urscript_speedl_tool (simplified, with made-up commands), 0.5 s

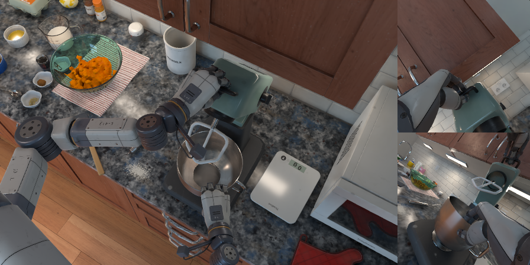R 27 1068 376, -8 78 62, -10 -63 77, 1, tips 16 36 124, 20 54 124, 5 50 124, -12 49 121, -28 64 109. L 61 743 524, 50 67 55, -45 74 -50, 0, tips 15 -42 123, 21 -54 124, 4 -50 123, -12 -56 120, -27 -52 109. Camera 1235, 0 88 48, 100 0 0

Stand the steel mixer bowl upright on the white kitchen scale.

right: speedl(in_tool([0.000, 0.004, -0.004, 0.00, 0.00, 0.00]), a=5)
right: rq_move(255)
right: set_thumb([-0.002, -0.009, 0.004])
right: set_index([0.000, 0.006, 0.000])
right: set_middle([0.000, 0.002, 0.000])
right: set_ring([-0.001, 0.002, 0.001])
right: set_little([0.001, -0.002, 0.000])
left: speedl(in_tool([0.000, 0.000, 0.000, 0.00, 0.00, 0.00]), a=5)
left: rq_move(255)
left: set_thumb([0.000, 0.000, 0.000])
left: set_index([0.000, 0.000, 0.000])
left: set_middle([0.000, 0.000, 0.000])
left: set_ring([0.000, 0.000, 0.000])
left: set_little([0.000, 0.000, 0.000])
